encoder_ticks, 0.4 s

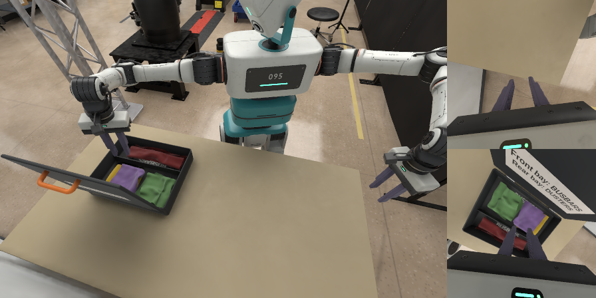R joints 113 102 -88 108 -93 114 0, 285 -563 219, 1 -10 -99, 8 -99 10, 30. L joints 114 49 -116 90 105 -82 -53, 505 303 152, 0 0 -100, -100 -1 0, 40. Torso joints 394. Base. Camera 746 -230 780, -61 4 -79, 10 99 -2
3334,3206,1042,3275,985,3350,2043,30,3340,2603,723,3069,3245,1115,1443,40,394,0,0,2048

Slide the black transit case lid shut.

3058,3188,1342,3286,1010,3360,1916,30,3341,2603,722,3069,3245,1115,1443,40,394,0,0,2048
